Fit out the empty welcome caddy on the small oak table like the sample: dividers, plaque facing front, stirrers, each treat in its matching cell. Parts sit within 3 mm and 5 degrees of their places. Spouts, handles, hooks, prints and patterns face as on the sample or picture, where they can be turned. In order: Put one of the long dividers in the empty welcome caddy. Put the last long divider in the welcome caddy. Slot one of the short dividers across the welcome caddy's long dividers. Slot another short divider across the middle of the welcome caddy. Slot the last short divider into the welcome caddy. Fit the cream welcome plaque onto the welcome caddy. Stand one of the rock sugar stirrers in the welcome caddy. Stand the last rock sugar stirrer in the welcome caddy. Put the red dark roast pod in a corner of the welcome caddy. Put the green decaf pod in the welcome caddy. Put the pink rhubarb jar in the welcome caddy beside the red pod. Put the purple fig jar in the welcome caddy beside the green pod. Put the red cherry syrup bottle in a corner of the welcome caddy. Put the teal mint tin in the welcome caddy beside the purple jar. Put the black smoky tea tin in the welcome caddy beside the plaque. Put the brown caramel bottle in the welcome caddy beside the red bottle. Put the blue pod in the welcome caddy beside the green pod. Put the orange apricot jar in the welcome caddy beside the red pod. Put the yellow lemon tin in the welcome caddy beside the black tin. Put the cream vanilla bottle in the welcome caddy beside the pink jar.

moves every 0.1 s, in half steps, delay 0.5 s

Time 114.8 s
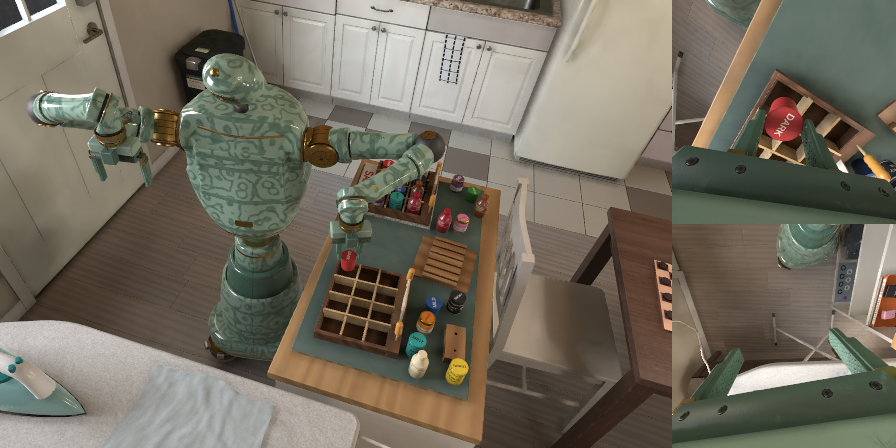C545 R375709493500600501599500489110e319680529 L525764481503600499600497508046e578695527

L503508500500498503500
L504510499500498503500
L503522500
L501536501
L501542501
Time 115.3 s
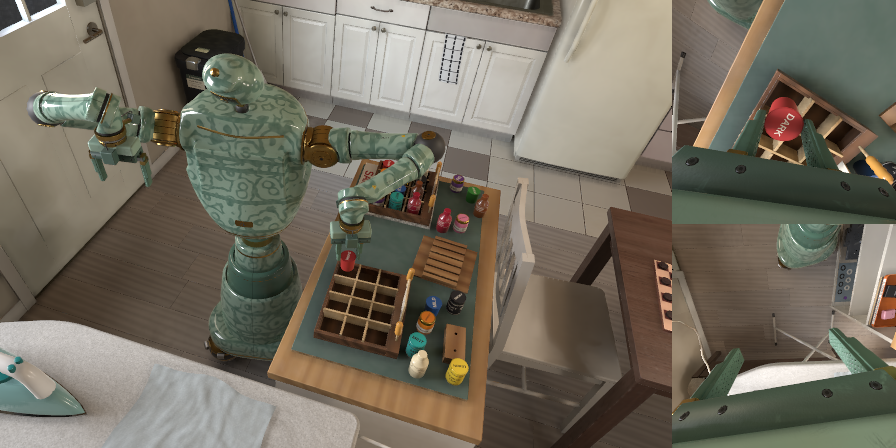C545 R375709493500600501599500489110e319680529 L525765481502600499600498508046e579696528

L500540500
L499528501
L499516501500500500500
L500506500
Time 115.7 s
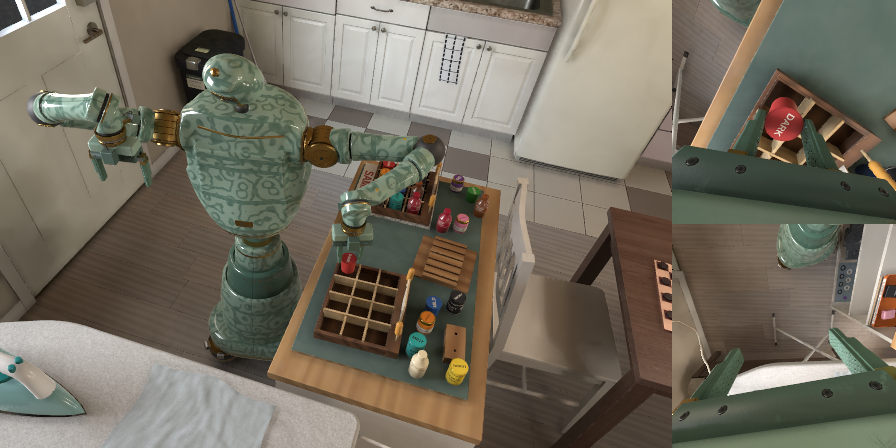C545 R375709493500600501599500489110e319680529 L526768481500600499600500509046e580700528

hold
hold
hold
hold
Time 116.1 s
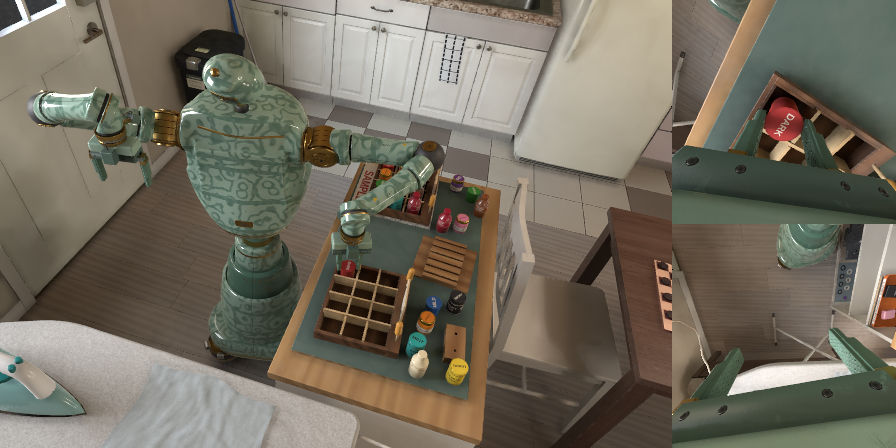C545 R375709493500600501599500489110e319680529 L526776481500600499600500509046e580703526

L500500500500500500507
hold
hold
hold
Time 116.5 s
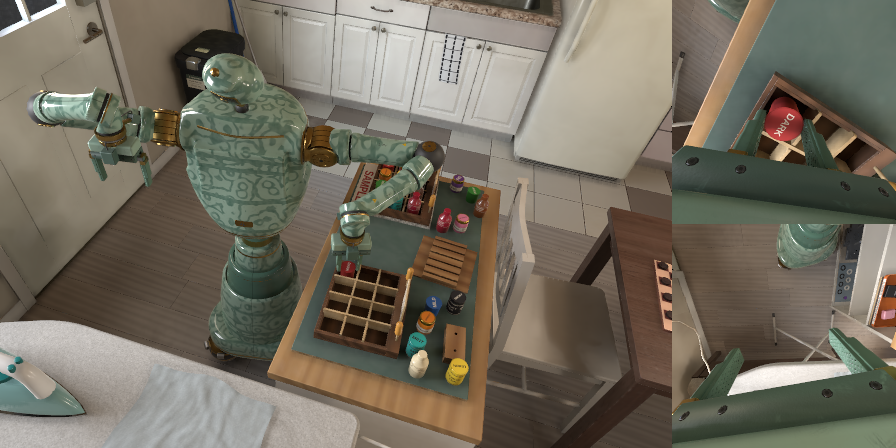C545 R375709493500600501599500489110e319680529 L526776481500600499600500509046e579702526

L501494501
L503484500e506512511
L511476500e501494513
L524474502500496500500e498458521
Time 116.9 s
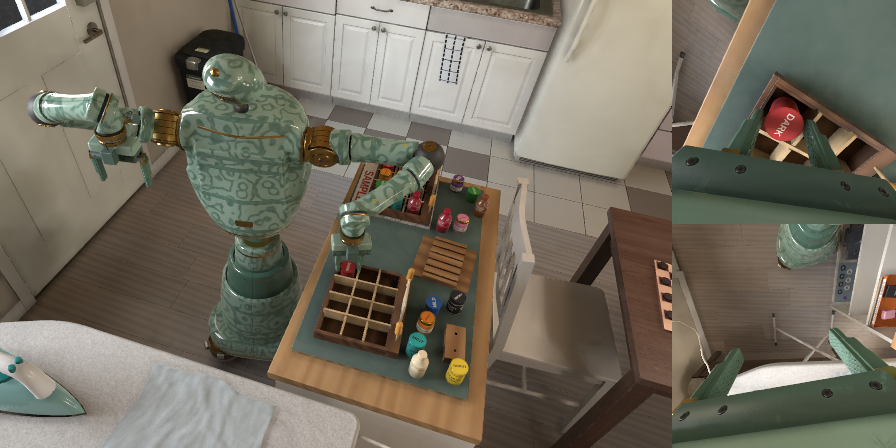C545 R375709493500600501599500489110e319680529 L526776481500600499600500509053e579702526

L537472500
L558474502500492500500
L588476504501490499500
L609480514501488499506
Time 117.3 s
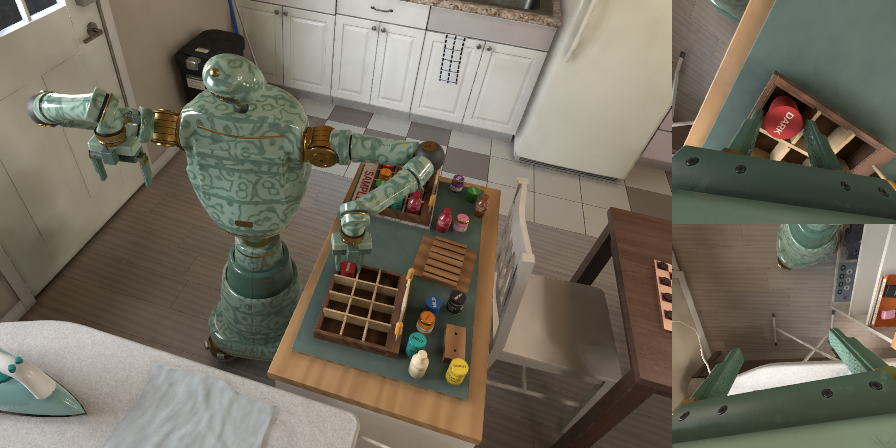C545 R375709493500600501599500489110e319680529 L526774481500600499600500509053e580703528

L620482525500486500500
L620486537500486500500
L617486545501486499500
L613488555501488499500e484480563
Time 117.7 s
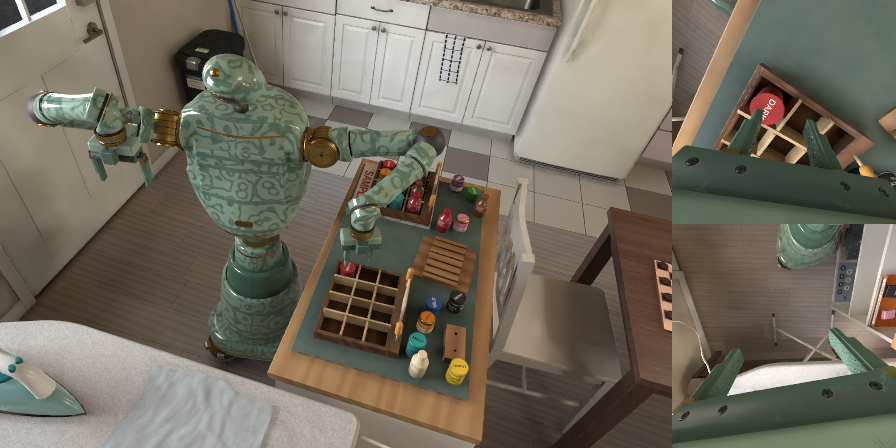C545 R375709493500600501599500489110e319680529 L536769481500600499599500513053e578687537

L608488562501488499500e485488562
L605488570501488499500e482490559
L600488576503488497500e482492556
L592488583503488497500
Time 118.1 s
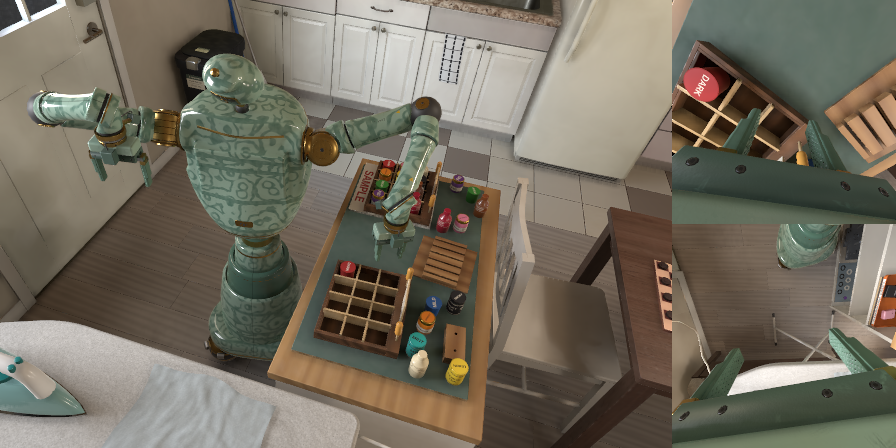C545 R375709493500600501599500489110e319680529 L561766487500600500597500522059e574676552

L590486589503488497500
L587488591501486499500
L584490594501486499500
L578494597501484499500
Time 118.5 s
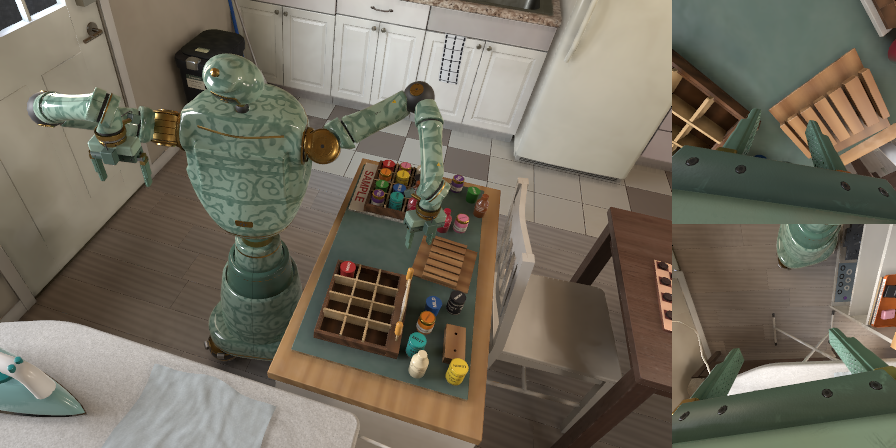C545 R375709493500600501599500489110e319680529 L584763501500600500595500532059e570675566

L575498600501484499500
L572502603503484497500
L571506604503482497500
L570510603501480499500e504534524
